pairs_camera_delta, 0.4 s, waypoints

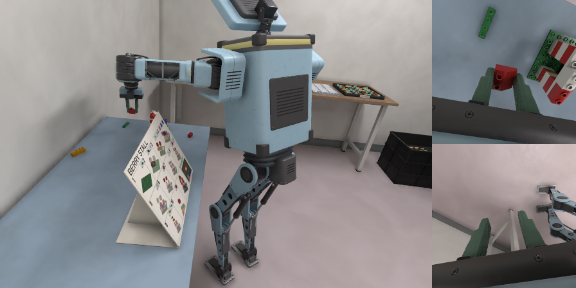R 189 -353 1745, -10 87 48, 69 41 -60, 44. L -438 -177 1431, -10 87 48, 99 4 13, 31. Base. Camera 681, 9 -88 -47

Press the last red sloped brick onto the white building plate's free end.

R: position x=+0 y=+0 z=+0 | L: position x=+78 y=-41 z=+24 rotation rx=-0.6 ry=+2.8 rz=+1.6 grip=-31 | base forward=+0 left=+0 turn_left=+0.0
